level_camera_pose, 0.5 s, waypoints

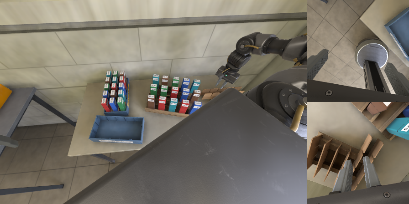R 430 590 506, 0 100 0, -70 0 71, 22. L -488 381 56, 0 100 0, 82 0 57, 110. Base. Head -35 57. Camera 1619, 0 84 54, 100 0 0
R608647376500600500430500571022 L378595264500600500582500557110 B500500500 E500500

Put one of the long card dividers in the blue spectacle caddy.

R630662384500600500487500599022 L378596264
